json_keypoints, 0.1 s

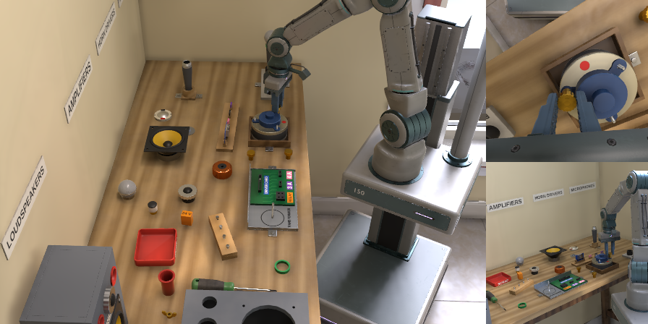R 87 -397 85, 0 0 -100, 100 8 0, 23. Base. Camera 1470 294 1153, -66 -39 -64, -51 86 0
{"arm": {"points": [86.7, -396.6, 205.3, 65.1, -398.7, 85.3, 108.0, -395.4, 85.3]}, "base": [0.0, 0.0, 0.000]}

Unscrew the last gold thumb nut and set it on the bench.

{"arm": {"points": [87.4, -395.9, 205.1, 78.1, -402.4, 85.3, 95.5, -391.7, 85.0]}, "base": [0.1, 0.0, 0.000]}
